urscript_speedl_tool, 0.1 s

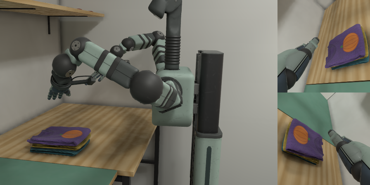R -177 269 1430, -8 99 -8, -65 -12 -75, 24, tips 47 87 62, 22 120 81, 4 128 85, -15 122 82. L -255 266 982, -4 99 10, 45 11 -89, 25, tips 47 -87 62, 23 -120 81, 4 -129 86, -15 -122 82. Base. Camera 497, 0 20 98, 100 -2 0

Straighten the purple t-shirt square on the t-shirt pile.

speedl(in_tool([0.006, -0.002, -0.011, 0.01, -0.03, 0.00]), a=5) # right
rq_move(177) # right
set_thumb([0.000, 0.000, 0.000]) # right
set_index([0.000, 0.000, 0.000]) # right
set_middle([0.000, 0.000, 0.000]) # right
set_ring([0.000, 0.000, 0.000]) # right
speedl(in_tool([0.006, 0.003, -0.008, -0.05, 0.01, -0.02]), a=5) # left
rq_move(179) # left
set_thumb([0.000, 0.000, 0.000]) # left
set_index([0.000, 0.000, 0.000]) # left
set_middle([0.000, 0.000, 0.000]) # left
set_ring([0.000, 0.000, 0.000]) # left
set_base([0.000, 0.000, 0.00])
